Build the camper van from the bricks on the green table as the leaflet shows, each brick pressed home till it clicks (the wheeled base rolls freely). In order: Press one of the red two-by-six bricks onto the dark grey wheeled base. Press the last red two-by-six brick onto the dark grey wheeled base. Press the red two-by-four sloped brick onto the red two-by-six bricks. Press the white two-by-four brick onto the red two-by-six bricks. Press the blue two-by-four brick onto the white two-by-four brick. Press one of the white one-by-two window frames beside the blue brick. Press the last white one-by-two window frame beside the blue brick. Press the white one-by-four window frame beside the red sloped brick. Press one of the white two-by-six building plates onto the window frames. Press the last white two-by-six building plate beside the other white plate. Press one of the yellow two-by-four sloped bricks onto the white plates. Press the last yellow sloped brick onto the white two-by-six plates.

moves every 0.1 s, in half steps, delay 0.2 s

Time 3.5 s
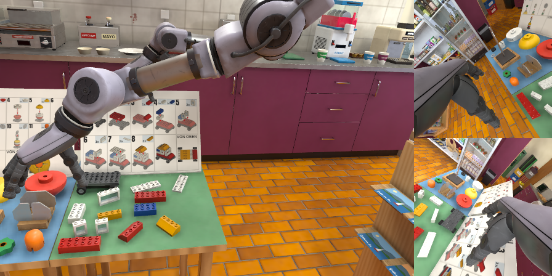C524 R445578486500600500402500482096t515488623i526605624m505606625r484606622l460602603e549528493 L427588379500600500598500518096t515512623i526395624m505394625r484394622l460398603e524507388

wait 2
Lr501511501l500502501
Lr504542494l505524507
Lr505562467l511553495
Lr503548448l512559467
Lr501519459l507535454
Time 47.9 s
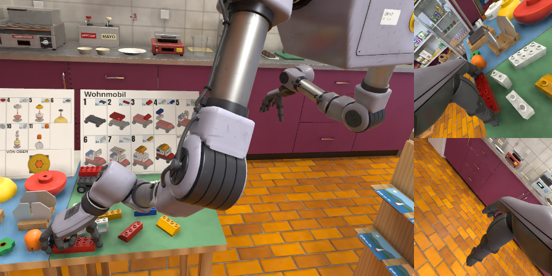C524 R577611560500600500448500586096t515488623i526605624m505606625r484606622l460602603e621571465 L426645395499600500598501517096t515509624i526397625m505396624r489460566l473462559e502558348

Lm500508501
hold
hold
Lm500508501
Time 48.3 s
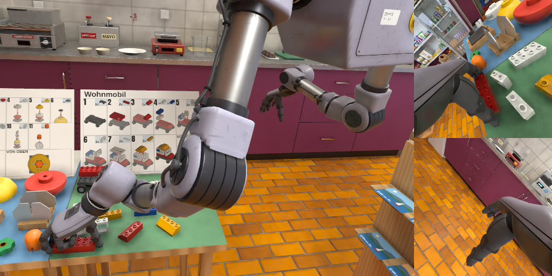C524 R577611560500600500448500586096t515488623i526605624m505606625r484606622l460602603e621571465 L426645395499600500598501517096t515511624i526396625m505398624r489460566l473462559e502558348

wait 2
L502500501499502497500t500489503i499506502m500506502r500500499
L499494502t501473504i499514503m500514501r500500497l500500498
L499496502501502498500t501457502i498522504m500521500
Lt502454501i498523504m500523499r500500497l500500497
Lm500524498r500500497
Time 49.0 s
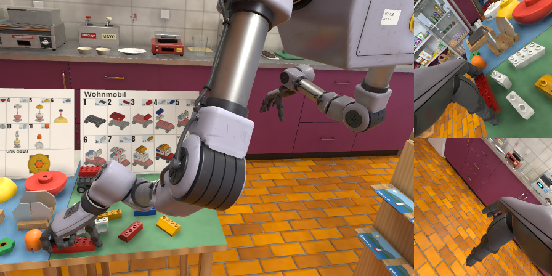C524 R577611560500600500448500586096t515488623i526605624m505606625r484606622l460602603e621572465 L426644395500600500599500516093t514507625i526398625m505400625r489460564l473462558e502557347

Lt503458500i498524503r500500497l500500498
Lr500500497l500500498
hold
Lt504456501i499521503m500524499r500499497l500499498
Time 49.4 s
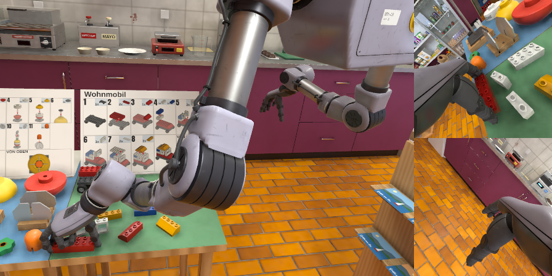C524 R577611560500600500448500586096t515488623i526605624m505606625r484606622l460602603e621571466 L426644395500600500599500516092t514506624i525399626m505400625r489460560l473462555e502557347

hold
Lr500499498l500499498
hold
L500498500r500499499l500499498
L500482500
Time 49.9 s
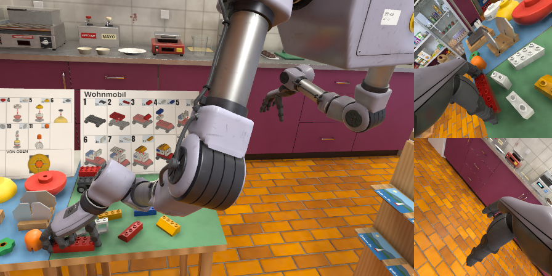C524 R577611560500600500448500586096t515488623i526605624m505606625r484606622l460602603e621571465 L426644395500600500599500516092t514507625i525399626m505400625r488459557l473461553e502557347

L500464500
L498446504
L498438514
L496446538
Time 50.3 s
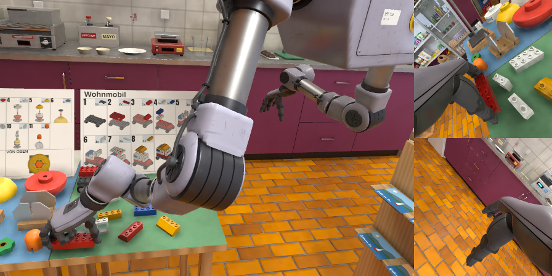C524 R577611560500600500448500586096t515488623i526605624m505606625r484606622l460602603e621571466 L426638395500600500599500516092t514507625i525399626m505400625r488458556l472460551e499553343

L493460563
L494472587
L492480600
L490486605
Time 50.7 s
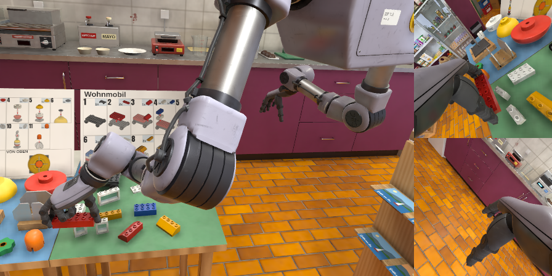C524 R577611560500600500448500586096t515488623i526605624m505606625r484606622l460602603e621571465 L425628405500600500599500516092t514507625i525399626m505400625r488458556l472460551e498557348

L490490605
L490492605
L491496603
L491500603
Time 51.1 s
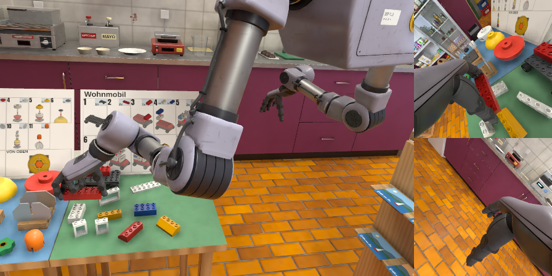C524 R577611560500600500448500586096t515488623i526605624m505606625r484606622l460602603e621572465 L423625427500600500599500516092t514507625i525399626m505400625r488458556l472460551e500568371

L492504600
L494506587500502500500
L495510570
L495514546
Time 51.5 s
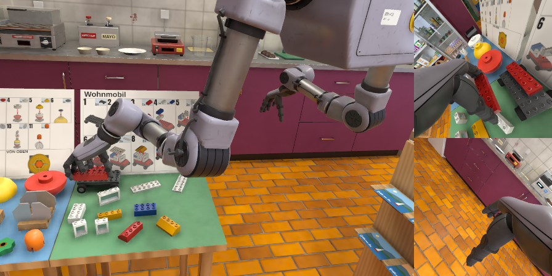C524 R577611560500600500448500586096t515488623i526605624m505606625r484606622l460602603e621571465 L421625449500600500599500516092t514507625i525399626m505400625r488458556l472460551e500571394

L497518525
L500512511
hold
hold
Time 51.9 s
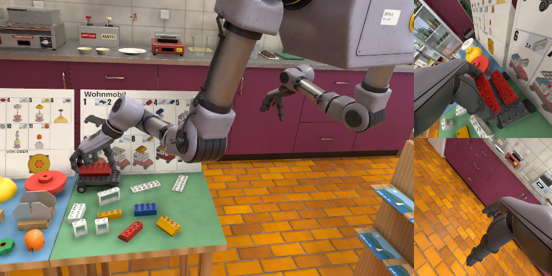C524 R577611560500600500448500586096t515488623i526605624m505606625r484606622l460602603e621571465 L420628458501600500599499515092t514507625i525399626m505400625r488458556l472460551e500570402

L500500500
Lt505456500i499521503r500499499l500499500
hold
hold
L492500499499496502500
